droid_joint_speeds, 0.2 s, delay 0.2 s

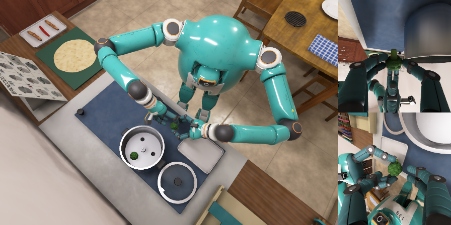R joints 82 71 -52 112 -67 67 -29, 441 -95 239, 3 60 -80, -4 -80 -60, 54, tips 0 -36 146, 12 35 147, -12 35 146. L joints 81 49 -56 105 -73 51 60, 444 -63 213, -4 -80 -59, 100 -5 0, 32, tips 0 25 146, 12 -22 146, -12 -27 147. Torso joints 466. Base. Camera 731 -32 1028, -39 -10 -92, -33 94 4

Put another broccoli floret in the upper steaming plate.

[-0.03, -0.07, -0.05, 0.02, -0.10, -0.07, 0.04, 0.57, 0.000, 0.000, 0.000, 0.000, 0.000, 0.000, 0.000, 0.000, 0.000, 0.01, 0.00, 0.00, 0.00, 0.00, 0.01, 0.00, 0.87, 0.000, 0.000, 0.000, 0.000, 0.000, 0.000, 0.000, 0.000, 0.000, 0.000, 0.000, 0.000, 0.00]
